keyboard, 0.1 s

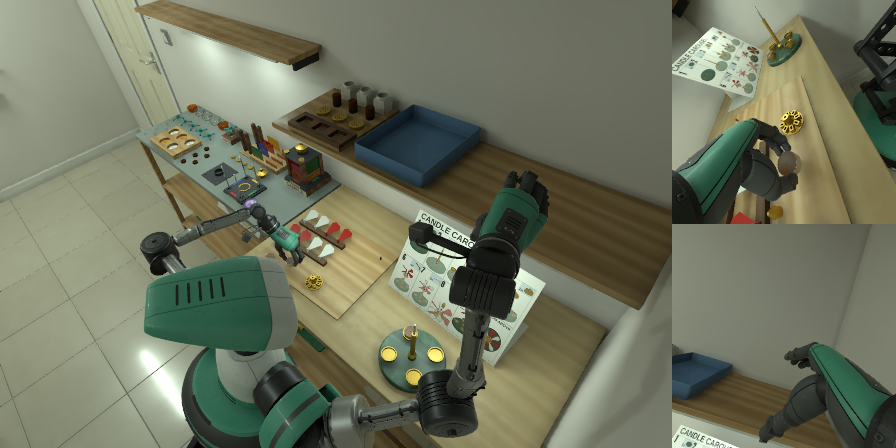R 226 456 481, 18 64 75, 58 -68 45, 96, tips 15 -12 123, 21 106 124, 4 106 125, -13 107 122, -28 104 102. L -262 1066 918, 0 100 1, -89 -1 46, 33, tips 15 -23 124, 24 -70 125, 6 -71 126, -10 -41 58, -21 -41 53. Base. Camera 1133, -6 70 71, 100 9 0

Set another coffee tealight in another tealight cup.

L> x15
